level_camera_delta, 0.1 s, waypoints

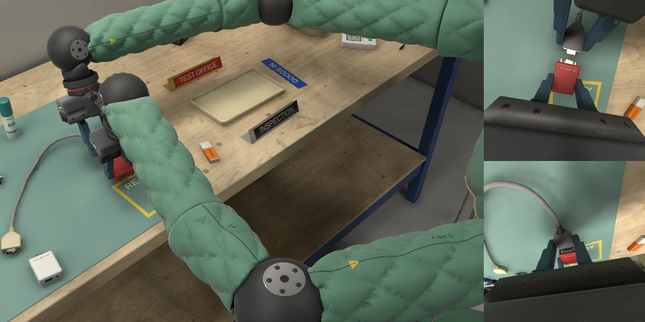R -267 834 980, 23 93 -30, 79 0 61, 33. L -221 838 921, -16 97 20, 79 0 61, 41. Camera 874, 2 66 75, 100 -3 0

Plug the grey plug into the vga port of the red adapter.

R501500499500500500467 L500499500500500500490
